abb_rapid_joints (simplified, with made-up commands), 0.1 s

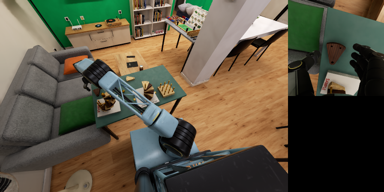R joints -42 67 -13 53 14 61 103, 782 535 829, 0 0 -100, 30 -95 0, 99, tips 0 -62 176, 30 60 178, 0 60 178, -30 60 178. Torso joints 499. Base. Camera 9 186 1638, 54 -14 -83, -25 -97 0
MoveAbsJ [-42.2,67.4,-13.3,52.8,13.9,61.0,102.8], v10, fine, tool0;
g_MoveTo 98.8;
Set_thumb [0.0,-62.1,175.8];
Set_index [30.3,59.9,177.8];
Set_middle [0.0,60.0,177.9];
Set_ring [-30.3,60.1,178.1];
Set_torso [499.0];
Set_base [0.0,0.0,0.0];

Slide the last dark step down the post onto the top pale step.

MoveAbsJ [-42.2,67.3,-13.3,53.0,13.9,60.9,102.7], v10, fine, tool0;
g_MoveTo 99.5;
Set_thumb [0.0,-62.5,175.8];
Set_index [30.3,60.3,177.7];
Set_middle [0.0,60.4,177.9];
Set_ring [-30.3,60.0,178.0];
Set_base [-0.1,0.0,0.0];
